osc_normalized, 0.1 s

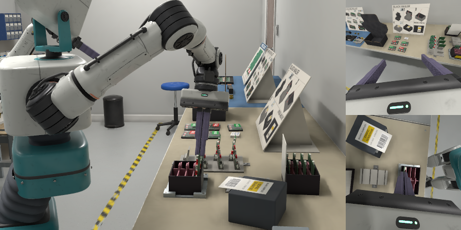R 425 -145 114, -21 -24 -95, -88 48 7, 1. L 264 387 316, 79 -5 -61, -6 -100 0, 128. Base. Camera 16 -1184 474, 30 93 -22, 95 -31 -2

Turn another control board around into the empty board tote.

[0.000, 0.003, -0.056, 0.000, 0.000, 0.000, 1.00, 0.000, 0.000, 0.000, 0.000, 0.000, 0.000, -1.00, 0.000, 0.000, 0.000]
